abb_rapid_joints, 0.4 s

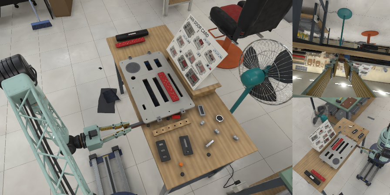R joints -13 64 141 -80 81 25, 465 -238 27, 0 -100 -7, 100 0 0, 25. Torso joints 30. Base. Camera -21 -177 1036, 53 -21 -82, -36 -93 0
MoveAbsJ [-12.8,64.5,140.7,-80.1,80.7,24.6], vmax, fine, tool0;
g_MoveTo 24.7;
Set_torso [29.8];
Set_base [0.0,0.0,0.0];

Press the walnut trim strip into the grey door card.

MoveAbsJ [-9.2,65.0,141.3,-83.7,82.3,26.0], vmax, fine, tool0;
g_MoveTo 10.1;
Set_base [0.1,0.0,0.0];
